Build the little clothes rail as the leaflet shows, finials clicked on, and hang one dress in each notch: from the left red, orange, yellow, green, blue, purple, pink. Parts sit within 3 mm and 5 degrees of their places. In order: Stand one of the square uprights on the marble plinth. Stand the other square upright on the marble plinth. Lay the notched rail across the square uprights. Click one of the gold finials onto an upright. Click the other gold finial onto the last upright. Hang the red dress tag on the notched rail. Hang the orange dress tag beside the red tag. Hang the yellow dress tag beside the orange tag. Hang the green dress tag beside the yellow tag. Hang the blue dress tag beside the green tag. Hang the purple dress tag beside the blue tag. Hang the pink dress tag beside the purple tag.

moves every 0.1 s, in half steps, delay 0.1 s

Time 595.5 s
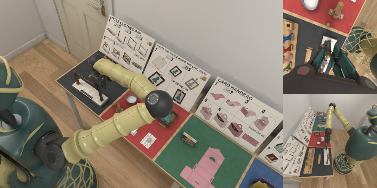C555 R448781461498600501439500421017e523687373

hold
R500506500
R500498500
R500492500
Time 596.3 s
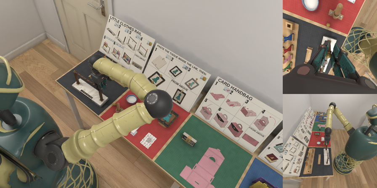C555 R448780461499600500439500421017e522686373

hold
R498506499
R498512499500500500515
R500510500
hold
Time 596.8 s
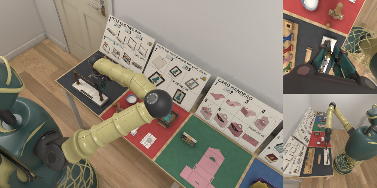C555 R448781461499600500439500421032e522686373

hold
hold
hold
R500478500498500499504e501498493
R503458500500496500500e500494484
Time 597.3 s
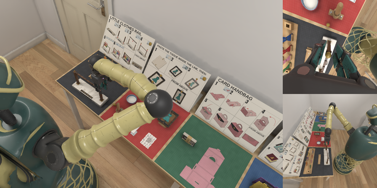C555 R448781461499600500439499421032e522686373

R508464499500482500500e505500481
R516480500500466500500e510512488
R519492502500452500500e516524490
R520496501500442500500e519528489
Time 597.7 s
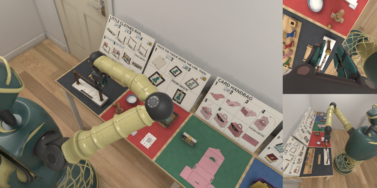C555 R451774461499600500454500411036e524688369

R522500498498438499500e520532491
R524502499498438499500e520532491
R526504500500438500500e520532488
R524504499500438500500e518530487
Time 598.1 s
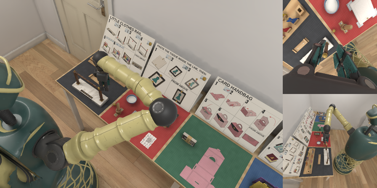C555 R456774461499600500500500400036e528695367

R524504499500438500500e516528487
R524506499500438500500e514526488
R523508500501438498500e514526488
R520508501501438498500e512524492
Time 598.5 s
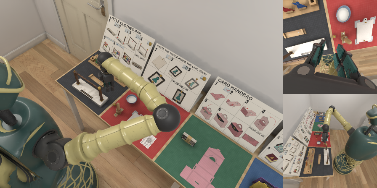C555 R462775461499600500546501411036e532701364

R516510500498438499500e512524494
R516510500498440499500e512526494
R517516498500452500500
R517528498500468500500
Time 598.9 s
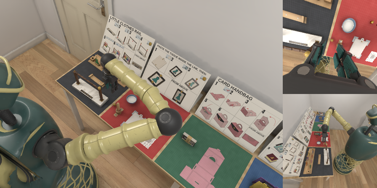C555 R466778460500600501582501443036e535707362

R514552501500484500500
R510576500e512536507
R506592499e513540513
R503594500e511538519
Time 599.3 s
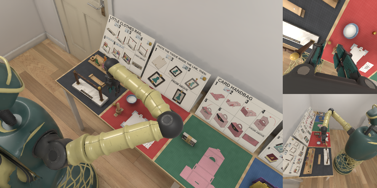C555 R469791460500600500586500449036e537714364

R498584499e508534519
R497572500e507528513
R498550499e504522511
R498530499e502514507
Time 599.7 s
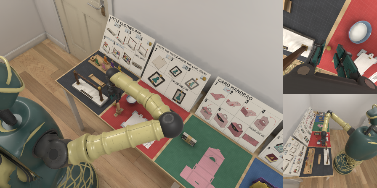C555 R469810460500600500586500449036e538720367

R499512502
hold
hold
hold
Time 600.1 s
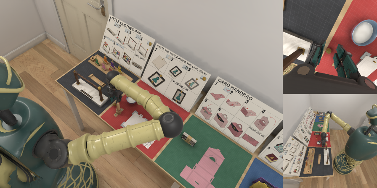C555 R469812460500600501586501449036e538721368

hold
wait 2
R501518498
R501534498501502498500
R501532498
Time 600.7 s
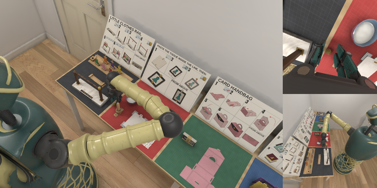C555 R469816460500600501586500449036e539722368

R500520500
R499508502
R499502502
hold
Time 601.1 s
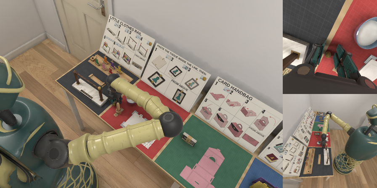C555 R469818460500600501586500448036e539723369

R500500500500500500464
hold
hold
hold
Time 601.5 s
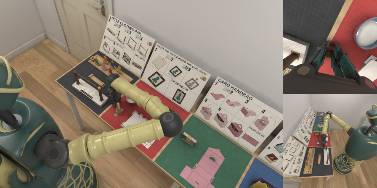C555 R469818460500600501586500448018e539723369

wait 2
R498474499500510500500e499498494
R498446499500520500500
R500420500500530500500
R499404502500540500500e489458481
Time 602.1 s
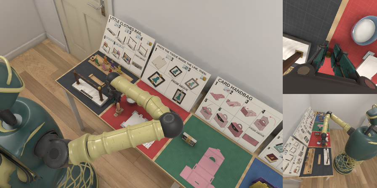C555 R469810460500600501580501440018e538719366

R499394502500542500500e488458480
R497390500499544502500e486452479
R492390504499546502500e482446488
R481396511498548499500e478442502
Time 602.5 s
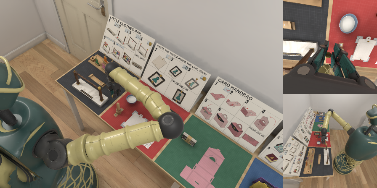C555 R468784460500600501552501415018e535708362

R456418523498554499500e469438532
R429442538499556502500e461436561
R413470548500550500500e455440582
R406492553500546500500e450448591
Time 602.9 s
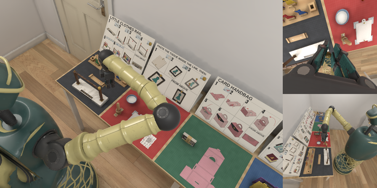C555 R457771466500600500519500402018e527695374

R405500551502544501500e444454591
R405500551502542501500e440456590
R402502552502542501500e434458588
R403502553502542501500e429462584
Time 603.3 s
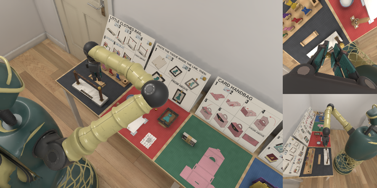C555 R434771479501600500482500402018e513684394

R405502552502542501500e426464582
R405502552503542503500e409446571
R406502550502542501500e379416554
R415504545502538501500e361404539
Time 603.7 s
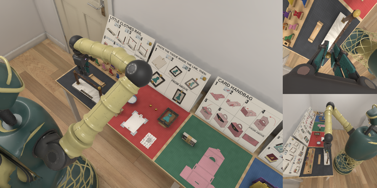C555 R413771491500600499451499413018e492671411

R438514535502528501500e385426525
R465524521502516501500e428464519
R488528508502508501500e460484511
R497522503e479488504
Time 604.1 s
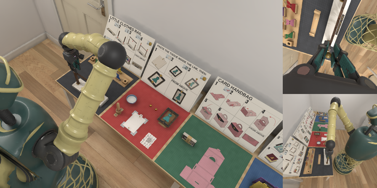C555 R404775496500600499439499421018e473661416

R500512500e490494500
hold
hold
hold
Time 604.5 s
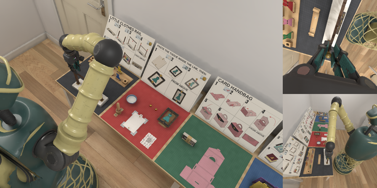C555 R404777496499600500439499421018e472660416

hold
hold
hold
R498502499e491492498
R497504497e481486498
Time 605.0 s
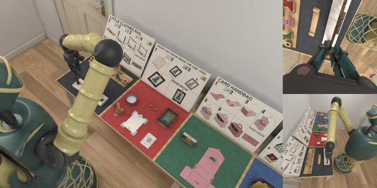C555 R404778496499600500439499421018e471660416

R498506499e478484498
R498508499e478486498
R500510500e478488498
R501510498e478488498
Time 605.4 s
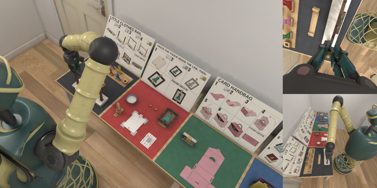C555 R404779496499600500439499421018e466657416

hold
hold
hold
hold
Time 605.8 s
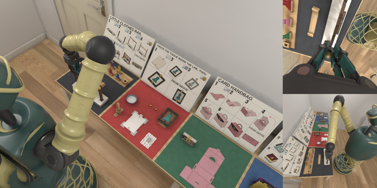C555 R404780496499600500439499421018e464656415

hold
R499506502e489496501
R500514500e479492504
R500514500e478490502
R500518500e475492506
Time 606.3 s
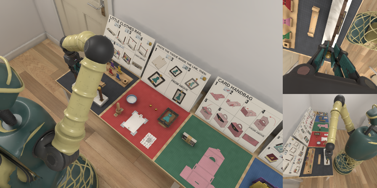C555 R404781496499600500439500421018e462654415

R500520500
R500514500
R501506498e484494500
R500496497e478488495
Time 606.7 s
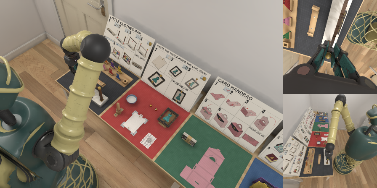C555 R404782496499600500439499421018e459653415

R498490499e476484491
R499486502e479484491
R500490500e489490494
hold
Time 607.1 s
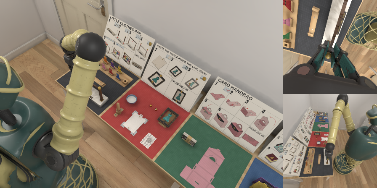C555 R404780496499600500439500421018e455650413

hold
hold
R498506499e489498501
R500512500500500500514e480496502
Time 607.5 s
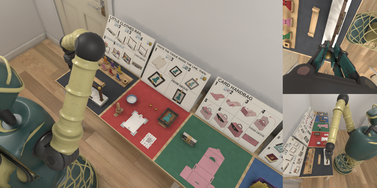C555 R404780496499600500439499421018e454650414

R499508502
hold
hold
hold
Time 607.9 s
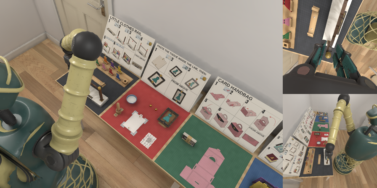C555 R404781496499600500439499421032e452650414

hold
R503476500e485484483
R510456503502500501493e482474468
R540466517507502508500
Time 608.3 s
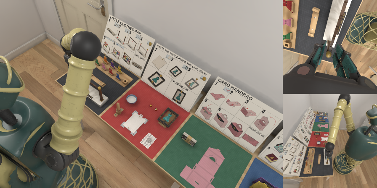C555 R405775496498600501439500421032e450647410

R575492532510502513500
R597510539512502517500
R597516539515502517500e605540484
R592516538516502515500e603546483
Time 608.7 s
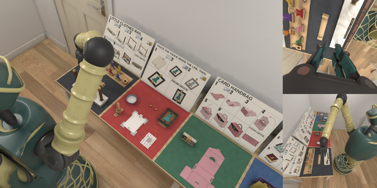C555 R423777504487599509437499422025e469653406

R594516540513502516500e601552484
R595518541513502516500e596558483
R594518540513502516500e594562479
R592516538514504514500e592566479
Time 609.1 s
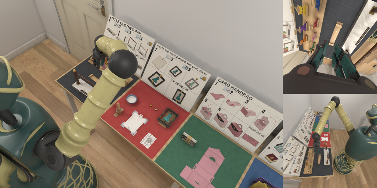C555 R447781513474595520436499423025e491666402

R588518538514504514500e586566479
R569528530511502512500e563558489
R545536521508500509500
R520530511
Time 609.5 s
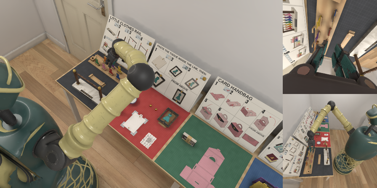C555 R460787519467591527435499424025e506679400

R506522502
hold
R497504500
hold
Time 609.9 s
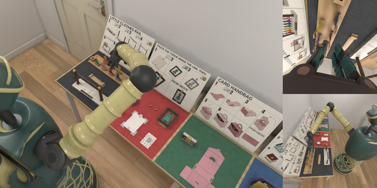C555 R461790519467590528435500424025e507681401

hold
hold
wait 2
R500524500500502500500
R500550500
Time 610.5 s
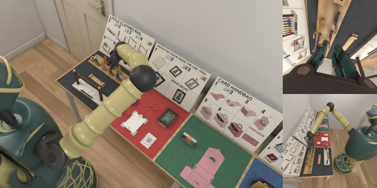C555 R461792519467590528435500424025e507681401

R500566503e506528525
R500566503500502500500e507530526
R500554500e505524522
R498536499
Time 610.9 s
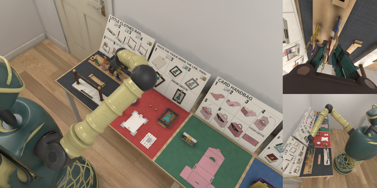C555 R461807519467590528434499425025e508687407

R500516500
R500504500
hold
R500498500500500500475
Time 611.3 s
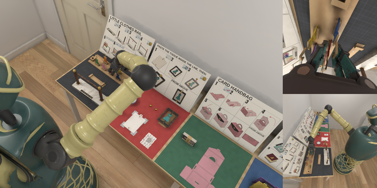C555 R461808519468590528434499425025e508688408

hold
R500500500
hold
hold
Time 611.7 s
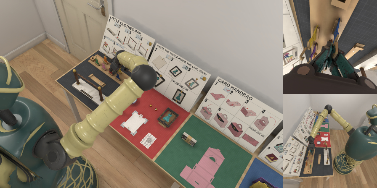C555 R461808519467590528434499425003e508688408

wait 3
R495478503
R488456506500496500500
R482438501500474500500e513504484
R478434495500452500500e528526484
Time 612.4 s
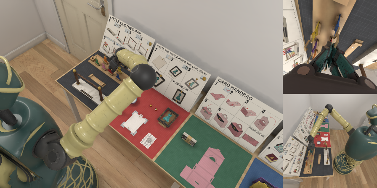C555 R459799520466590526440500420003e508686406

R472448490500442500500e527536496
R460464489500440500500e518538512
R446484487499438502500e505536529
R439498487499438502500e496534540
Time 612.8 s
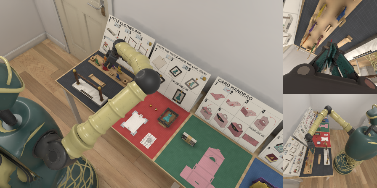C555 R449791517458590506487500401003e512693407

R436508484499440502500e491534547
R437506485500440500500e484528549
R437506485500440500500e479526552
R434506486500440500500e473522553
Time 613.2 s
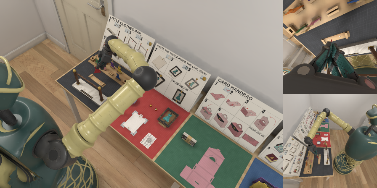C555 R437792514459591489526501404003e509699418

R437506485500440500500e467520553
R439506484500440500500e465518554
R440506482500440500500e461514551
R441506481498444499500e462510547
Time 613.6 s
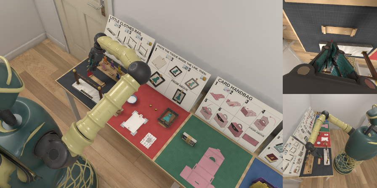C555 R422794510470591471571501429003e501703429

R450504475498464499500e473504530
R460500473500484500500
R471500472
R482500481
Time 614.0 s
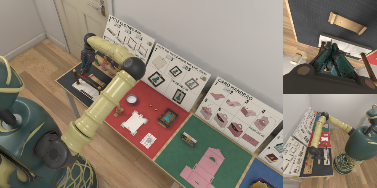C555 R415794505474591468579501438003e497702433

R492500491
hold
hold
hold
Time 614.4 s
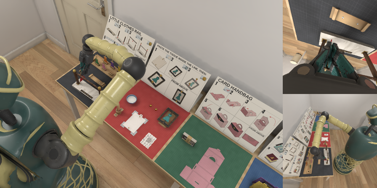C555 R414794504473591468579501438003e497702433

R498500499
hold
hold
hold
R495498491
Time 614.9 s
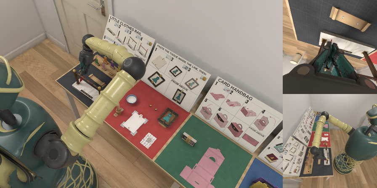C555 R413794504473591467579501438003e497702432

R487496482500498500500
R485496480e503498497
R487500484
R492504488
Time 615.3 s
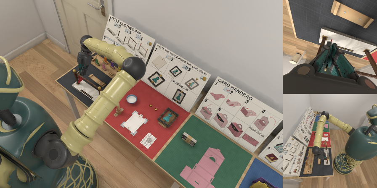C555 R411794500474591467579501439003e498701432

R493506492
R495506496
R497508497
R498508499
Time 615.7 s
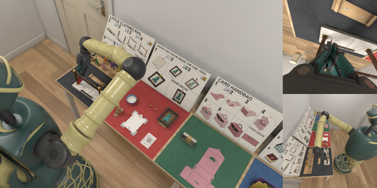C555 R410796499474591467579501439003e498701432

R500506500
R500504500
hold
hold
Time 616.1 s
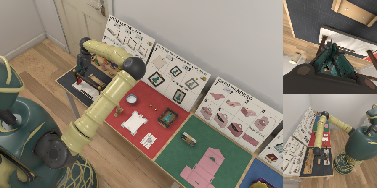C555 R410796499474591467579501439003e498701432

hold
R500500500500500500510
R500500500500500500506
hold
hold
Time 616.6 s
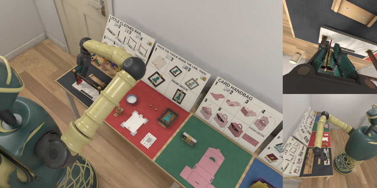C555 R410796499474591467579501439012e498701432

hold
hold
R508480512
R518462525500502500512e499492494
R528458535500512500500e503494493
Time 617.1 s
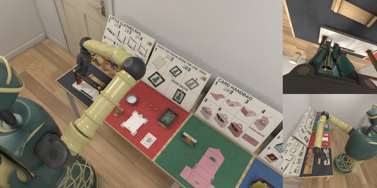C555 R411793501474591467579501439012e498700431

R533466542498522499500e506494489
R538478549500538500500e511496486
R538492551500552500500e515496481
R543498552500558500500e515492479
